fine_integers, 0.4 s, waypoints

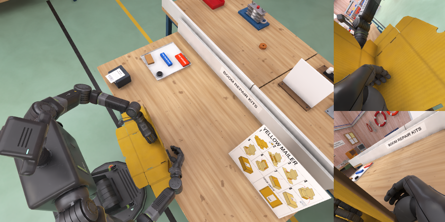R 473 -90 855, -7 93 -37, 100 7 1, 18, tips 15 27 125, 21 60 125, 4 61 125, -12 61 122, -27 63 109. L 407 68 817, 17 -3 -99, 3 100 -3, 79, tips 14 0 124, 22 -95 125, 4 -93 125, -12 -94 121, -27 -94 107. Base. Camera 243 -389 2060, 26 39 -89, 85 -53 1
47312,-9035,85526,-14150,-15306,-9685,1808,1466,2726,12538,2102,6008,12519,417,6059,12536,-1247,6113,12188,-2712,6287,10930,40662,6793,81739,376,29700,-415,7854,1385,-41,12377,2225,-9463,12481,400,-9326,12544,-1196,-9374,12106,-2674,-9378,10748,0,0,0

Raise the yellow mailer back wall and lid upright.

47448,-8046,85201,-14247,-15250,-9730,2280,1706,2321,12585,2106,6028,12525,418,6079,12545,-1246,6148,12181,-2701,6285,10931,40769,7076,80047,112,29854,-314,6310,2146,-1551,12481,2009,-8832,12553,380,-9313,12520,-1250,-9417,12162,-2841,-9700,10571,0,-15,-3
